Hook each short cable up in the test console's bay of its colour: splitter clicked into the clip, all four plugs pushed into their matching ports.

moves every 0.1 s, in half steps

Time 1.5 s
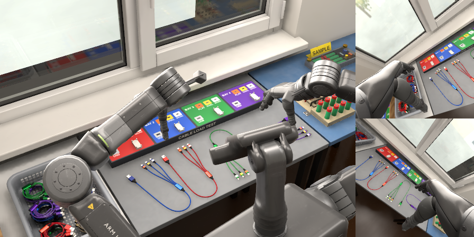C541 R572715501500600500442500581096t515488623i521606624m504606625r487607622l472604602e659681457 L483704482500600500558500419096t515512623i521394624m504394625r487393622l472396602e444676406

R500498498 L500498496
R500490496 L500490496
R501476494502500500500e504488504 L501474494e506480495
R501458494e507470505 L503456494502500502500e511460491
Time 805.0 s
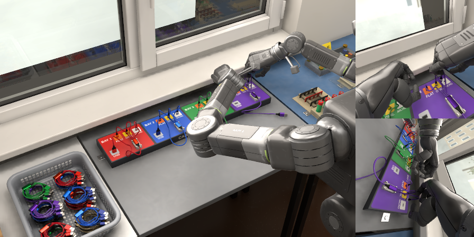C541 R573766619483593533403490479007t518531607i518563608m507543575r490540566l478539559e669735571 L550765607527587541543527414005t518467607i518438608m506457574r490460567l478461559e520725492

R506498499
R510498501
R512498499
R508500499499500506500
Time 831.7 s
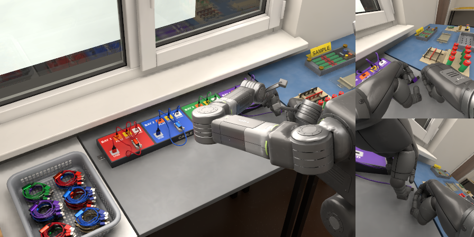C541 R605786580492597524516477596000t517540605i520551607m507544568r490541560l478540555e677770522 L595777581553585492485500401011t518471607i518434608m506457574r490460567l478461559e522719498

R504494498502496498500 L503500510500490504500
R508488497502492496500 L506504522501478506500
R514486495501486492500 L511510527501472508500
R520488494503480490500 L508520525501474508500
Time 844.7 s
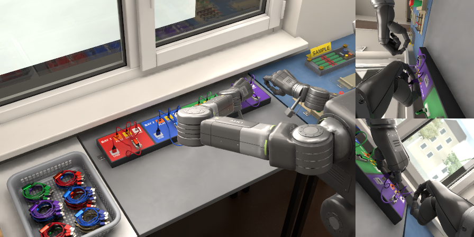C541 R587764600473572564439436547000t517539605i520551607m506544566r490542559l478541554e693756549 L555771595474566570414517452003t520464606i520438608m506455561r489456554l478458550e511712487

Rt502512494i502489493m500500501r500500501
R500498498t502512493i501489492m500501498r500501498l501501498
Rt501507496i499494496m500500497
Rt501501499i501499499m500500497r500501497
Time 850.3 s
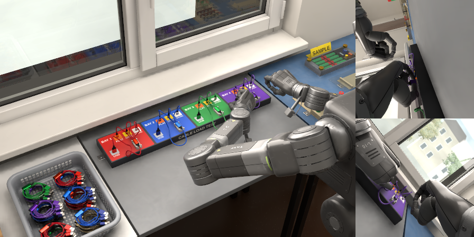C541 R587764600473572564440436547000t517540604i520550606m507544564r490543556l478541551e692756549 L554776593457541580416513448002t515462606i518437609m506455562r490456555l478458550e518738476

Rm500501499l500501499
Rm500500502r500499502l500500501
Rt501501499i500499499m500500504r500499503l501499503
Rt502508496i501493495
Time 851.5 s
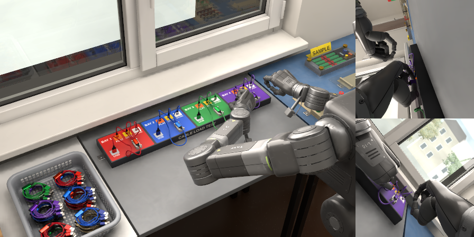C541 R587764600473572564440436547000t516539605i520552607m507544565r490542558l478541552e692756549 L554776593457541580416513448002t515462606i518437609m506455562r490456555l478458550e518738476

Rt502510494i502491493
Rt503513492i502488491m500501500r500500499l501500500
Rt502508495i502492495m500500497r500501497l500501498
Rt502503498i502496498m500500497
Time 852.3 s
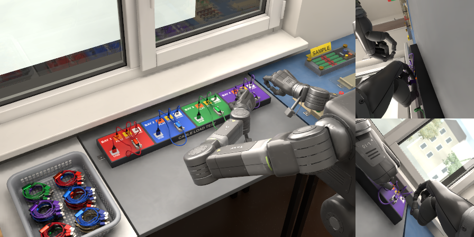C541 R587764600473572564440436547000t517539604i521552607m507545564r490542557l478541551e692756549 L554776593457541580416513448002t515462606i518437609m506455562r490456555l478458550e518738476

Rt501507497i501493496r500499503
Rt502513493i502488492m500500501r500500501l500500501
Rm500501498r500501498l500501499
Rt501507497i498495497m500500497l500501498
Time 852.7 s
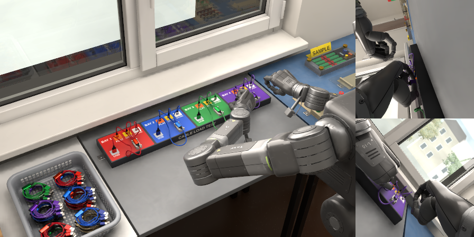C541 R587764600473572564440436547000t516541604i520550606m507545565r490542558l478541553e692756549 L554776593457541580416513448002t515462606i518437609m506455562r490456555l478458550e518738476

Rt502501499i501498499m500500497r500501497
Rt502498501i501501501m500500497l500501498
Ri500502501m500501500r499500500l501500500
Rm500500503r500499502l501499502
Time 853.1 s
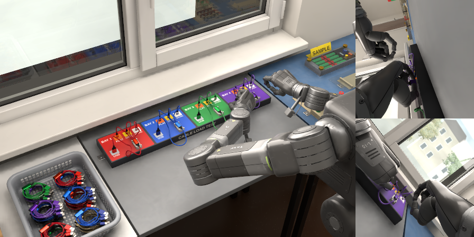C541 R587764600473572564440436547000t517539605i521552607m507545563r490543556l478542551e692756549 L554776593457541580416513448002t515462606i518437609m506455562r490456555l478458550e518738476

Rt500501499i500499499m500499505r500499503l501498503
Rt501507496i501493495r500499503
Rt502512492i502488491m500500501r500500501
Ri501490493m500501498r500501498l500501498
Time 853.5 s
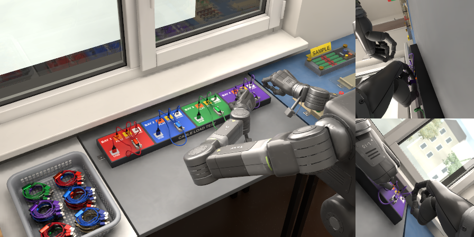C541 R587764600473572564440436547000t517541604i522550606m507544567r490542559l479540554e692756549 L554776593457541580416513448002t515462606i518437609m506455562r490456555l478458550e518738476

Rt501506496i498496497m500500497
Rt502501500i501499500m500500497r500501497
Rt501498501i501502501m500500497r500501498l500501498 Lr500501500
Rm500501500r499500500l501500500 L498502498t506479485i505525483m500501502r500501502l500501501
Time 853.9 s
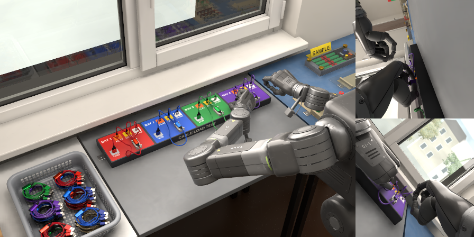C541 R587764600473572564440436547000t517539604i521551607m507544563r490543556l478542551e692756549 L554776593457541580416513448002t515462606i518437609m506455562r490457556l478458550e518738476

Rm500500502r500499502l501499502 L498498500t504492495i502513493m500501506r500501503l501501502
Rt501504498i500497498m500500504r500498503l501499503 Lt503504500i500502498m500502508r500502508l501502507
Rt502510495i501491494r500499502 L500496500t502507501i499499499m500500506r500502508l501502508
Rt502513492i502488491m499500500r500501500l500501500 L500490502494502503500t502507501i500499499m500500506
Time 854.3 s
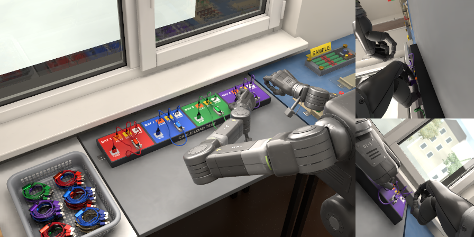C541 R587764600473572564440436547000t517541604i519551606m507544566r490542559l479541553e692756549 L555776593457542580416513448006t518467606i518437608m506456570r490459564l479461558e518737477

Rt502509495i502492495m500500497r500501497l500500498 L503480506487504507500i500499500r500501503l500501503
Rt501504498i502496498l500500498 L501472510481506510500t500502500
Rt501499501i501501501m500500497r500501498l500501498 L501472510481506510500m500500502r500500501
Rt500498501m500501499l500501499 L501480506486504505500t500499500m500500501
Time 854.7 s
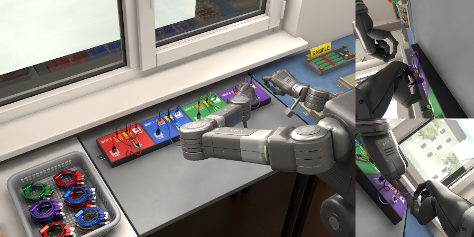C541 R587764600473572564440436547000t517540604i521551607m506544563r490543556l478542551e692756549 L555771595457548576413501450009t518470606i518436608m506456574r490460566l478461559e514723485

Rm500500502r500500501l500500501
Rt500500499i500499499m500500504r500499503l501499503 L500498498498500500500
Rt501507496i501494496m500499504
Rt502512493i502489492m500500501l501500501 L500496500
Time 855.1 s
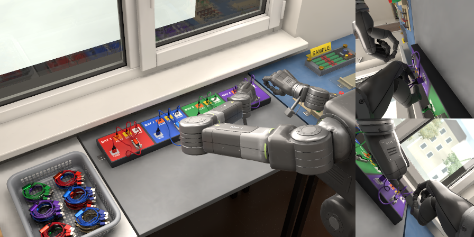C541 R587764600473572564440436547000t517540604i522550606m506544567r490542559l479541553e692756549 L555771595457550575413500450009t518470606i518436608m506456574r490460566l478461559e513719487

Rm500500498r500501498l500501498 Lt500496500i501504500
Rt502506497i500495497m500500497 L500498500t500495500i501505500
Rt501501500i501499500m500500497 L500500498i500505500
Rt501497501i500502501m500500497r499501498l500501498 L502502498t500502500i500505500
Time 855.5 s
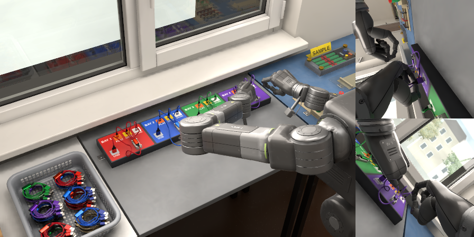C541 R587764600473572564440436547000t517540604i523550606m506544563r490543557l478542551e692756549 L555771595457550575413500450003t518466607i518441608m506456574r490460566l478461559e513719487

Rm500501500r499500500l500499500 L500502498i500505500
Rm500500503r500499502l501499502 L498504498i501505500
Rt501504498i500496498m500500504r500498503l501498503 L496508496t500498499i500502499
Rt501511495i501490494 L497518494t501488494i502509493m500500498r500500498l501499498
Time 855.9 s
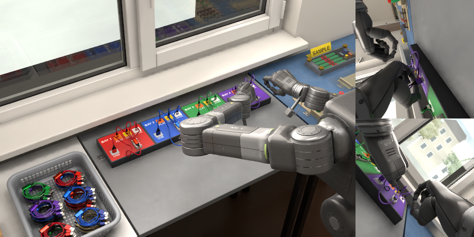C541 R587764600473572564440436547000t517539604i521551606m506544566r490542559l479541553e692756549 L554772595457549576413500450003t517468606i519444608m506456574r490460566l478461559e514720486

Rt502514492i502488491m500500499r500500499l500501500 L497528492t503480489i504517487m500500497r500500497
Rt502509495i502492495m500500497r500501497l500501498 L497536490t504473483i506524481m500500497l501500497
Rt502504498i502496498 L495542490t505473482i506525481m500500497r500500497l500500497
Rt501499501i501501501m500500497r500501498l500501498 L495544492m500500497r500500497
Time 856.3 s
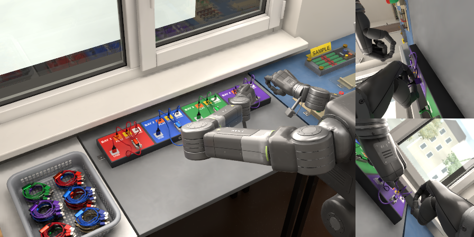C541 R587764600473572564440435547000t517540604i521550606m506544563r490543556l478541551e692756549 L555774595457548576413501451000t514464604i519443607m506455571r490460562l479461556e514723486

Rt501498501m500501499 L495544492m500500497l500500498
Rm500500502r500500501l501500501 Li506527479m500500497r500500497l501499498
Rt500501499i500499499m500499504r500499503l501499503
Rt501507496i501494496m500499504l501498503 Lm500500497r500499497l500499498
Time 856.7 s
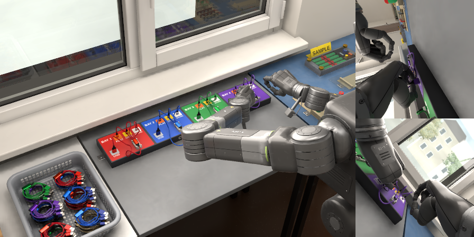C541 R587764600473572564440436547000t517539604i521551607m506544565r490542558l479541553e692756549 L554775595457549576413501450000t512463604i519442607m506455568r490460559l479460554e515724485

Rt502513493i502489492m500500501l500499501
R500498502t502512493i501489492m500501499r500500499l500500499 Lt509476484m500500498l500500498
R512484497488502499500t501505497i499495495m500501500r499500500l500501500e511484515 L497520494t508482490i505521486m500501500r500500501l501500500
R529468491474504498500t500489504i499514503m500500502r500500502l500500503e523470526 L498508498t505499502i500502498m500501504l501502502
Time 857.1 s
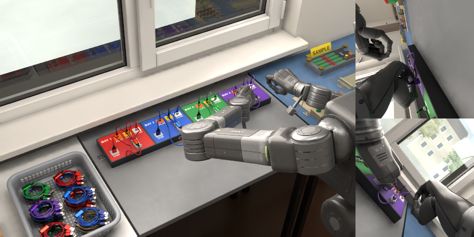C541 R589762599474575560440438551000t516541604i520551606m507545566r490542558l478541553e693755550 L554775595457549576413501450000t512463604i518442608m506456566r490459558l479459552e515724486

R549448485458506500500t498474506i497530505m500499507r500498507l500499503e531460535 L498500500t502516506i497482503m500501508r500501506l500501506
R564438478448508499500t497471506i497532505m500500505l501498506e534454539 L498492502t502521506i497477503r500501505
R572428473442508497500t499480502i498521502m500500506l501498503e532448543 L498488502t502522503i497476502m500500505l500500504
R572428471440510498500i499507500r500500502l501499503e528446540 L500486498t501512500i499490500r500500502
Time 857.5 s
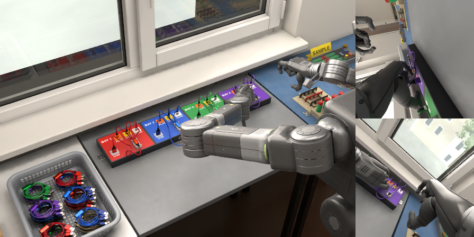C541 R602750594476592530443462573036t514512609i516583611m507544573r490540565l479539558e700746557 L554775596457550575413500450033t515485610i515418610m507457573r490460563l479461558e514722486

R571430469440510500500m500499503 L508482483i500499500r500500502l500500502
R572430471442510499500i499499500 L519474464m499499501
R564440474448508499500t500501500 L530466435500498498500t500499500r500500502e475484470
R550452479458506498500 L538454412500496496500
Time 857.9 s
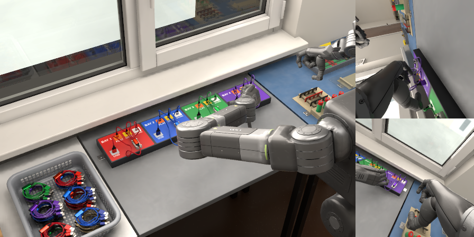C541 R616738587477597495448493585036t515512609i515582611m507543575r490540566l479539559e705736563 L558769586457550575414501450034t515487609i515419611m506456575r490460566l478461560e511720483

R531470487474504498500i500499500 L523444403494482482500
R512486495488502499500 L500442410491466465500m501500500
Rt500501500i500499500 L477448426488456453500
L464456441487454451500
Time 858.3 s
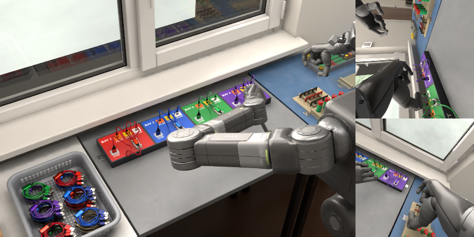C541 R618735586477596486449500586034t515513609i515581611m507543575r490540566l479539559e706734564 L558758569455566561430516430034t515486610i515419611m506456575r490460566l478461560e505718472

L459458450487452449500e482486457
L459460450487452449500e484482459
L457458450487452449500e486480459
L457460450485452451500e484480457
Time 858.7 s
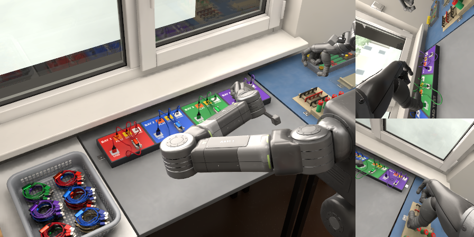C541 R618735586477596486449500586034t515514609i515581611m507543575r490540566l479539559e706734564 L549751558466585539466528410034t515486610i515419611m507456575r490460566l478461560e502714462

L457462450485452451500e486476457
L457462452487452451500
L455460450487452451500
L455462450487454451500
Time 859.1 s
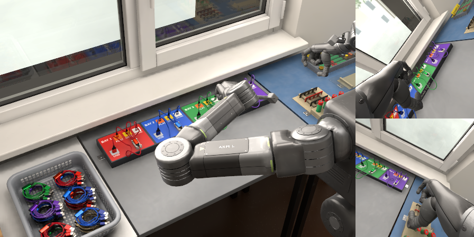C541 R618735586477596486449500586034t515514609i515581611m507543575r490540566l479539559e706734564 L542744548485596524504525403034t515486610i515419611m507456575r490460566l478461560e499709452

L455464450487454451500
L455464450487454451500
L459468454488458455500
L466472459488464463500
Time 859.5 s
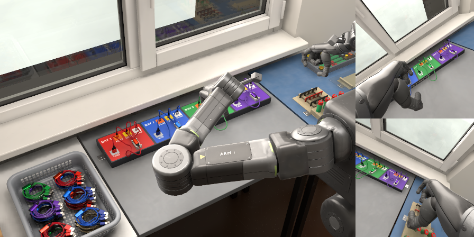C541 R618735586477596486449500586034t515514609i515581611m507543575r490540566l479539559e706734564 L533737537516598514544506410034t515486610i515419611m507456575r490460566l478461560e497704440

L479482474492478477500
L493492489497492490500
hold
hold
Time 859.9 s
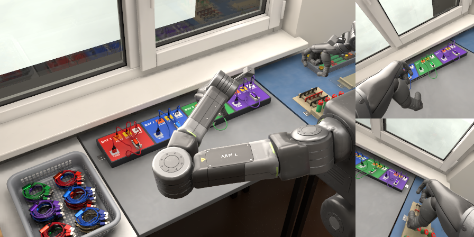C541 R618735586477596487449500586034t515514609i515581611m507543575r490540566l479539559e706734564 L531735535523596513550500413034t515486610i515419611m507456575r490460566l478461560e497702436

hold
hold
hold
hold
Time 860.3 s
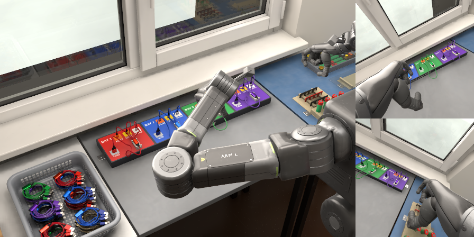C541 R618735586477596487449500586034t515514609i515581611m507543575r490540566l479539559e706734564 L531735535522597513550500413034t515486610i515419611m507456575r490460566l478461560e497702436

hold
hold
hold
hold
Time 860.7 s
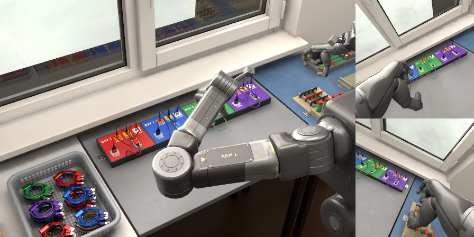C541 R618735586477596487449500586034t515514609i515581611m507543575r490540566l479539559e706734564 L531735535522597513550500413034t515486610i515419611m507456575r490460566l478461560e497702436

done
